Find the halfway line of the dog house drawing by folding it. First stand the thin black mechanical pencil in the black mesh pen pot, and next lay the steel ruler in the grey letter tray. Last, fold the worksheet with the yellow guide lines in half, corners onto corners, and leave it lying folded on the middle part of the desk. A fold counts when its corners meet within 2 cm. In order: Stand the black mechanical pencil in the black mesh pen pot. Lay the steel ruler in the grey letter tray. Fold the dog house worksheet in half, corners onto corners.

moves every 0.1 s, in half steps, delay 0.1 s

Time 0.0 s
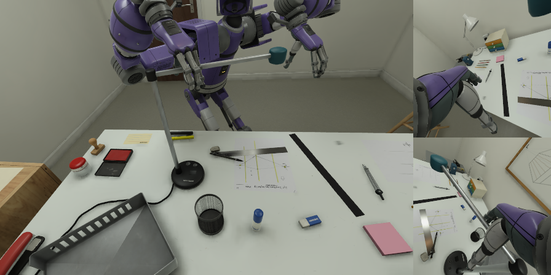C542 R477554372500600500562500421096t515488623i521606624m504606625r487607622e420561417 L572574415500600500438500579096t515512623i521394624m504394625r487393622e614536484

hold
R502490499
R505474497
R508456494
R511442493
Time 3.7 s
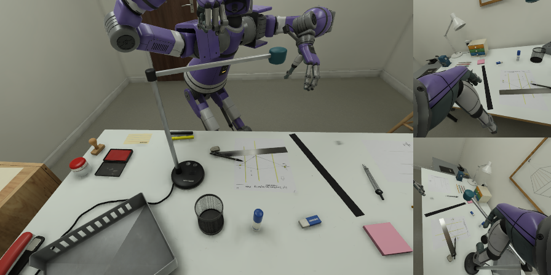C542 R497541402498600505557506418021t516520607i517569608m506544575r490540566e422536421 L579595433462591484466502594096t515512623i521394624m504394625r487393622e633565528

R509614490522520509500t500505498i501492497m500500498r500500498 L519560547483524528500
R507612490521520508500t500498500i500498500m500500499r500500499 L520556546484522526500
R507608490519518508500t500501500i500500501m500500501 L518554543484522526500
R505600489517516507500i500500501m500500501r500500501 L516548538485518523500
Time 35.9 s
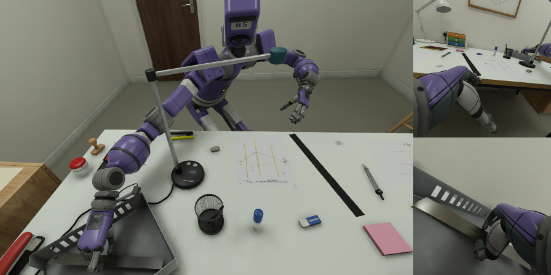C542 R413644290494590456499456410017t518523608i517566610m507545563r490543556e438609402 L584645450430570483491514599096t515512623i521394624m504394625r487393622e625618556

hold
R500502500
R500506500
R500510500
R500512500
R500512500
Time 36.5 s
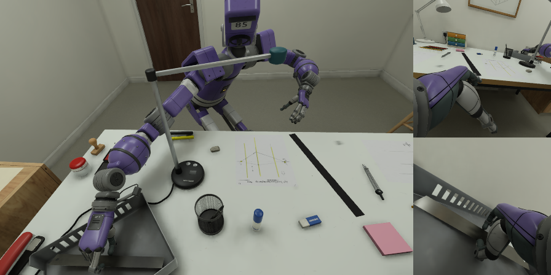C542 R413645290494590456499456410017t518523608i517566610m507545563r490543556e439610402 L584645450430570483491514599096t515512623i521394624m504394625r487393622e625618556

R500512500
R500500500
hold
hold
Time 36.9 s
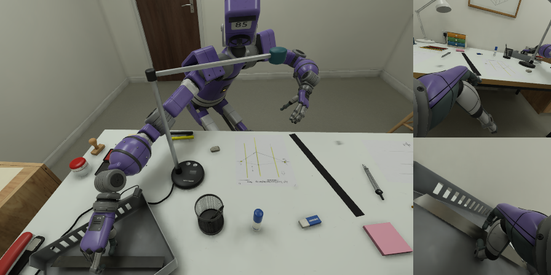C542 R414646290494590456499456410017t518523608i517566610m507545563r490543556e439610402 L584645450430570483491514599096t515512623i521394624m504394625r487393622e625618556

hold
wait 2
Rt499503498r500501500
Rt500501499i501496498
Rt500499500i500501500r500499500
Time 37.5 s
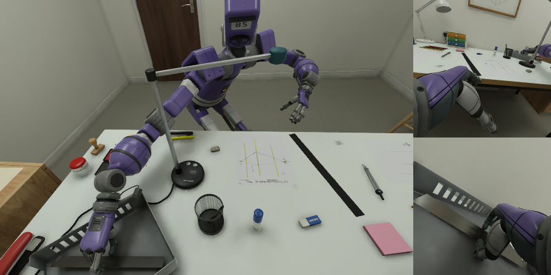C542 R414646290494590456499456410017t518523608i517566610m507545563r490543556e439610402 L584645450430570483491514599096t515512623i521394624m504394625r487393622e625618556

Rr500499500
Rt500498500i500502500
Rt500497500i500503500
Rt499495501i499505500
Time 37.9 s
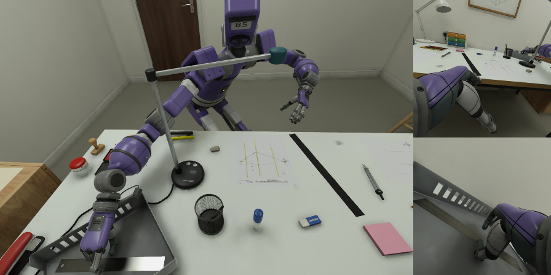C542 R414646290494590456499456410019t518522608i517567610m507545563r490542556e439610402 L584645450430570483491514599096t515512623i521394624m504394625r487393622e625618556

Rt497490501i499510498m500499505r500499504
Rt497490501i499508498m500500506r500498506
Rt497492500m500500506r500498507
Ri500501499m500500506r500499506
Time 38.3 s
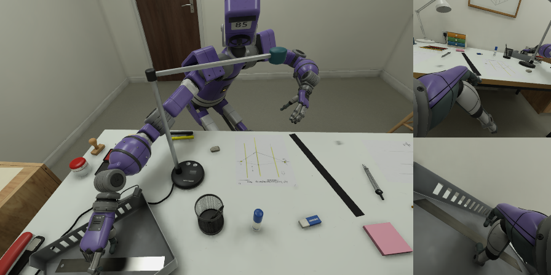C542 R414646290494590456499456410032t515513609i516577608m507544568r490541560e439610402 L584645450430570483491514599096t515512623i521394624m504394625r487393622e625618556

Rm500499505r500500504
Ri500499500
Rt500500499r500500501
Rr500500501
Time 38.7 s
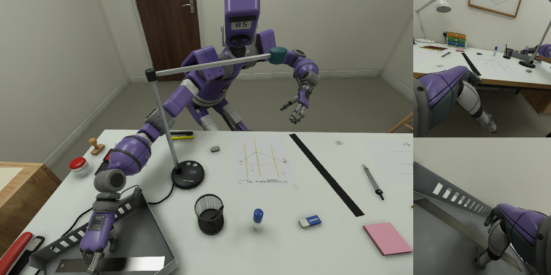C542 R413646290494590456499456410033t514512608i516576608m507543574r490540566e439610402 L584645450430570483491514599096t515512623i521394624m504394625r487393622e625618556

Rt500501500
R501490502t501501500
R502474509499500498500t501501500
R504456514t501502500
R507446517501498498500t501503499
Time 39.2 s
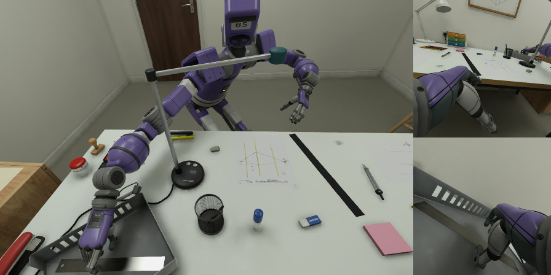C542 R414641291495590456499456410032t515513608i516576608m507543574r490540566e434609406 L584645450430570483491514599096t515512623i521394624m504394625r487393622e625618555

R507446517501498498500t501504499
R508452515t501503499
R505472510
R503486505
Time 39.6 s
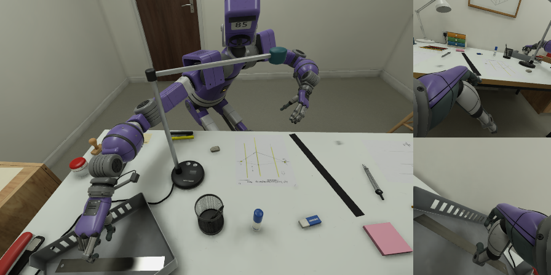C542 R415632294496590456499456410028t516517607i516576608m507543574r490540566e427604410 L584645450430570483491514599096t515512623i521394624m504394625r487393622e625618556

R500498500501500498500
R500500500
hold
hold
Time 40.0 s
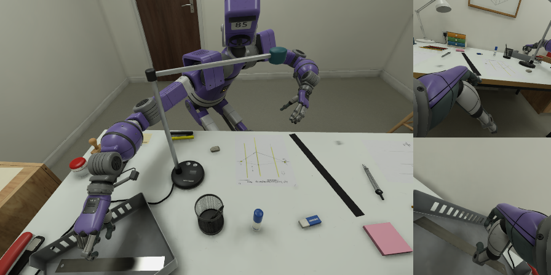C542 R416631294497590456499456410028t516517607i516576608m507543574r490540566e427604410 L584645450430570483491514599096t515512623i521394624m504394625r487393622e625618555

hold
R500494500 L500494500
R498480499e504490499 L500480500e491498502
R498462501e507478498 L500462500e485492502
R499448502e507468498 L500450500498500499500e483482501
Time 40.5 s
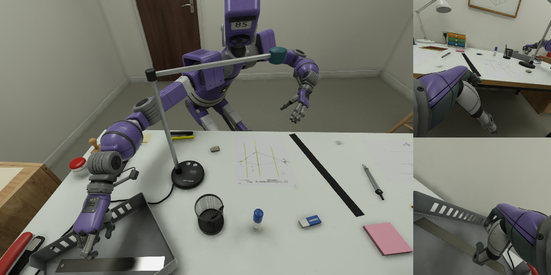C542 R415629294497590456499456410028t516517607i516576608m507543574r490540566e428601410 L584642450430570483491514599096t515512623i521394624m504394625r487393622e623617556

R502446501500500500500e507464498 L500446500e488476498
R502452499e507464498 L500452500e490476499
R500458500e507466498 L500458500e490476497
R500462500e507468498 L500462500e490476497
